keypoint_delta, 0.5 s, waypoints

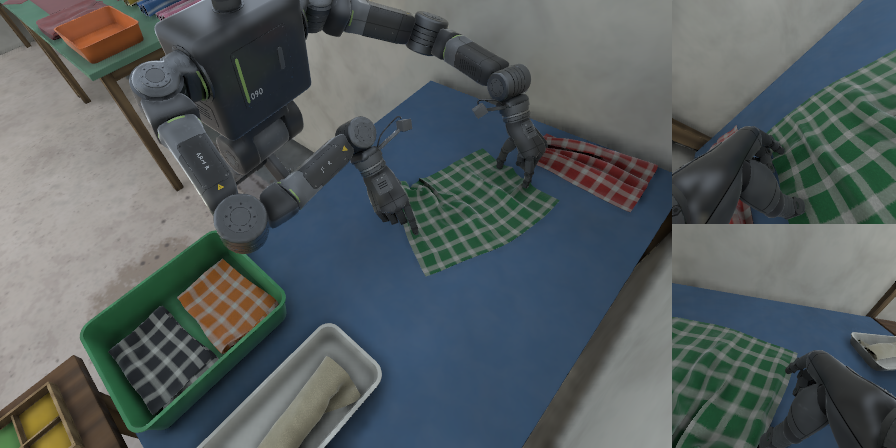R 85 691 553, 32 94 9, 27 0 -96, 62, tips 15 -5 125, 15 99 126, 7 44 74, -10 40 66, -22 39 59. L 369 716 679, -7 100 -4, -52 0 86, 46, tips 15 -6 126, 15 -90 127, 6 -44 70, -10 -40 62, -21 -39 56. Base. Camera 740, -9 79 61, 99 12 0

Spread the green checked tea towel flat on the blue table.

R490523498522496495502496490t500500500i500500500m500500500r500500500l500500499 L506501508479498501491498480t500509498i500493498m500500505r500499504l500500503 B500500500
